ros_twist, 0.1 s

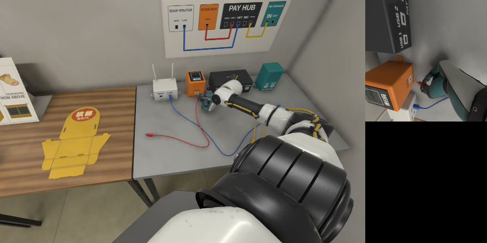R 453 -554 45, 92 23 -31, -26 -22 -94, 0, tips 16 35 124, 16 54 125, 7 44 67, -10 42 60, -21 40 54. Base. Head -43 52. Camera 53 -57 662, 44 -42 -79, -68 -74 1

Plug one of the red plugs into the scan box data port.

twist: {linear: {x: 0.031, y: -0.018, z: -0.018}, angular: {x: 0.56, y: -0.47, z: -0.28}}
gripper: {position: 0.000}
thumb: {thumb_x: -0.007, thumb_y: 0.010, thumb_z: -0.010}
index: {index_x: 0.001, index_y: -0.013, index_z: -0.011}
middle: {middle_x: 0.006, middle_y: 0.000, middle_z: -0.021}
ring: {ring_x: 0.000, ring_y: 0.000, ring_z: 0.000}
little: {little_x: 0.000, little_y: 0.000, little_z: 0.000}
cmd_vel: {linear: {x: 0.000, y: 0.000}, angular: {z: 0.00}}
head: {pan: 0.00, tilt: 0.00}
